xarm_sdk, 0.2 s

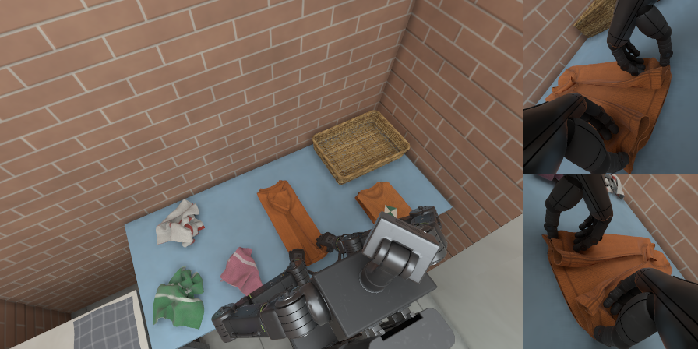R 289 -62 15, 0 0 -100, 88 47 0, 23, tips 12 20 105, 17 57 105, 3 56 105, -10 56 102, -23 58 92. L 287 61 15, 0 0 -100, -88 48 0, 24, tips 13 -19 105, 18 -56 105, 4 -56 105, -11 -55 102, -23 -57 92. Base. Camera -11 277 1328, 50 -17 -85, -42 -90 -7
right.set_servo_cartesian([288.9, -62.0, 15.1, -179.9, 0.1, 117.8])
right.set_gripper_position(244)
right.move_thumb(12.2, 20.5, 104.6)
right.move_index(17.3, 56.6, 105.0)
right.move_middle(3.1, 55.9, 104.8)
right.move_ring(-10.2, 56.0, 101.9)
right.move_little(-23.4, 57.6, 92.0)
left.set_servo_cartesian([287.2, 60.6, 15.4, 179.9, -0.2, -118.4])
left.set_gripper_position(252)
left.move_thumb(12.6, -19.1, 104.5)
left.move_index(17.9, -55.6, 105.4)
left.move_middle(3.8, -55.6, 104.9)
left.move_ring(-10.5, -55.1, 102.4)
left.move_little(-22.8, -56.6, 91.6)
base.move(0.0, 0.0, 0.0)

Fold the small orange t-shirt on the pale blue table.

right.set_servo_cartesian([291.9, -60.1, 11.9, -179.8, 0.1, 117.7])
right.set_gripper_position(159)
right.move_thumb(12.2, 24.7, 104.5)
right.move_index(17.3, 52.6, 105.0)
right.move_middle(3.1, 51.9, 104.8)
right.move_ring(-10.2, 52.0, 101.9)
right.move_little(-23.4, 51.6, 92.0)
left.set_servo_cartesian([290.6, 59.0, 13.2, 179.8, -0.2, -118.4])
left.set_gripper_position(161)
left.move_thumb(12.6, -23.4, 104.5)
left.move_index(17.9, -50.6, 105.4)
left.move_middle(3.8, -51.6, 104.9)
left.move_ring(-10.5, -49.1, 102.4)
left.move_little(-22.8, -51.6, 91.6)
base.move(0.0, -0.2, 0.0)
